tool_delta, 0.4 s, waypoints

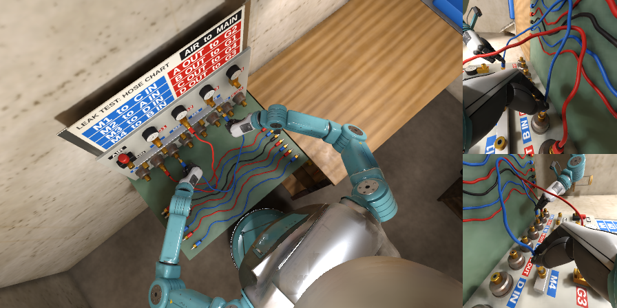R -3 1074 401, -43 72 55, -78 0 -62, 0, tips 14 38 125, 18 54 126, 7 45 63. L -182 1166 238, -47 71 53, -75 0 -67, 0, tips 15 -38 125, 16 -55 127, 6 -45 63. Base. Camera 2104, 0 97 25, 100 0 0

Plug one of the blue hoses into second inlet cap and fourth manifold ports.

R490498494t502514495i501486495m500500500 L497499503500500500500t503474489i505527488m500500500 B500500500
